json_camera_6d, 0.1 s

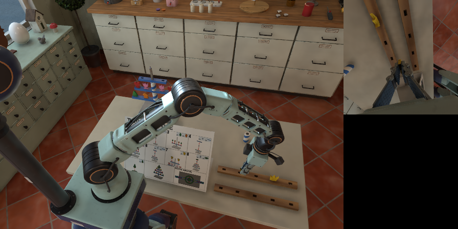R 319 242 1048, -12 64 76, -29 71 -64, 7. Base. Camera 1065, -8 -69 -72
{"arm": {"position": [0.319, 0.242, 1.048], "rotation": [0.949, 0.297, -0.105, -0.294, 0.711, -0.638], "gripper": 0.007}, "base": [0.000, 0.000, 0.000]}

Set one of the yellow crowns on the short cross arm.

{"arm": {"position": [0.291, 0.198, 1.064], "rotation": [0.950, 0.299, -0.090, -0.285, 0.714, -0.640], "gripper": 0.000}, "base": [0.000, 0.000, 0.000]}
